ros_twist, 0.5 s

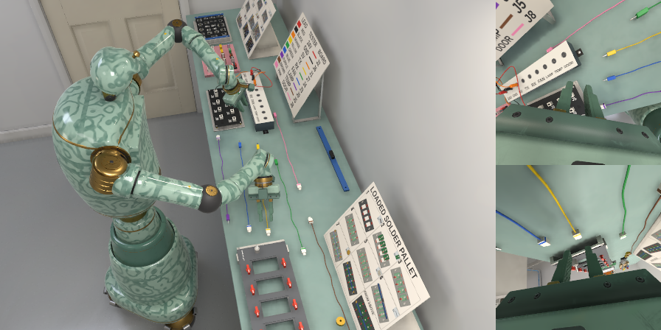R 537 -205 63, -1 -65 -76, 98 -14 11, 26. L 497 304 172, 29 18 -94, -54 -77 -32, 22. Base. Camera 455 -1233 1448, 2 68 -73, 100 -8 -5

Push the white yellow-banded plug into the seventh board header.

right_twist: {linear: {x: 0.008, y: 0.020, z: -0.045}, angular: {x: -0.19, y: 0.20, z: 0.20}}
right_gripper: {position: 0.026}
left_twist: {linear: {x: 0.000, y: 0.000, z: 0.000}, angular: {x: 0.00, y: 0.00, z: 0.00}}
left_gripper: {position: 0.022}
cmd_vel: {linear: {x: 0.000, y: 0.000}, angular: {z: 0.000}}
